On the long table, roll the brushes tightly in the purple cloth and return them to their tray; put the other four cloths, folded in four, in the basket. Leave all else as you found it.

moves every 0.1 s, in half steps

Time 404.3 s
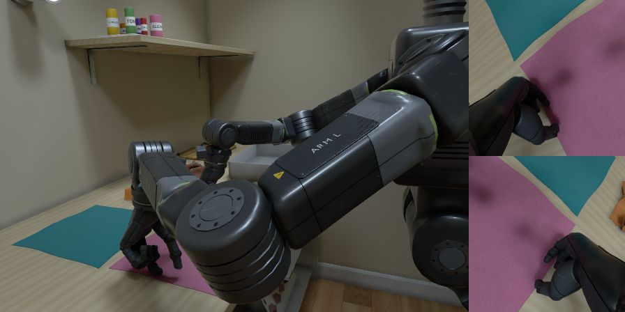C514 R488596456542588478416547527021t515520624i516568624m506544574r490540566l479539559e552547508 L465596401545588485582452469021t515481624i516432624m506457574r490460566l479461559e501546331

R506522499i499509502 Li499491502
Ri498512503 L509518496i499487502
Ri498515503 Li499484503
Ri498518503 Li498482503
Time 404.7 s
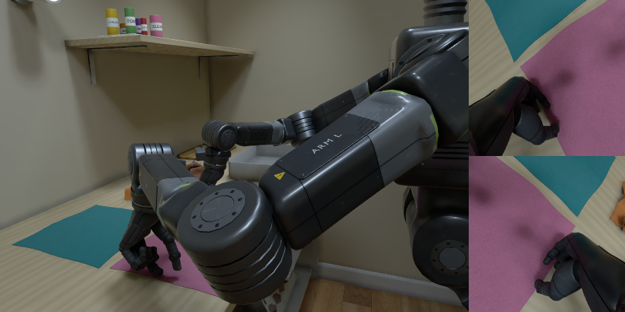C514 R488597456542588479416547528019t515520624i516564623m506544574r490540566l479539559e551547508 L465597401545588485583453469020t515481624i516436623m506457574r490460566l479461559e501546331

Ri498521503 Li498480503
Rt500506500i499505503 Lt500494500i499495503
Ri499503502 Li499497502
Rt500506500i499501502 Li499499502
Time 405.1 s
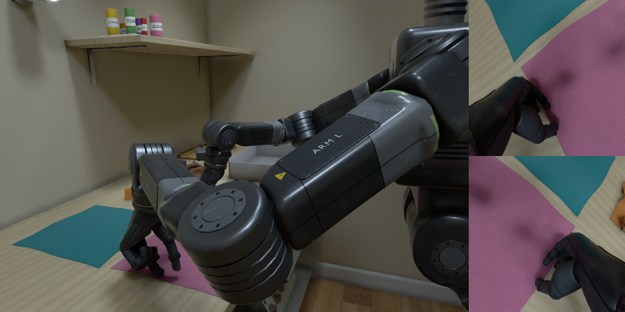C514 R488597456542588479416546528015t515522624i516562624m506544574r490540566l479539559e551547508 L465597401545588485583453469016t515478624i516437624m506457574r490460566l479461559e501546331

R509514500t500505500i499503502 Lt500495500i499497502
Rt500504500i499504503 Lt500496500i499497502
Rt500504500i499504503 Lt500496500i499496503
Rt500505500i499504503 Lt500495500i499496503
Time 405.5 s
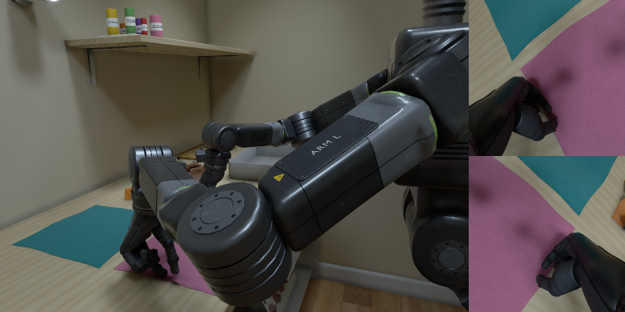C514 R488598456543588478416547527006t515528624i517555623m506544574r490540566l479539559e552548508 L465598401546588485582452469007t515472624i517445622m506457574r490460566l479461559e501546331

Rt500505500i499503502 Lt500495500i499496503
Rt499505500i499502502 Lt499495500i499497502
Rt499505500 Lt499495500i499498502
Rt500505500i499503503 Lt500495500
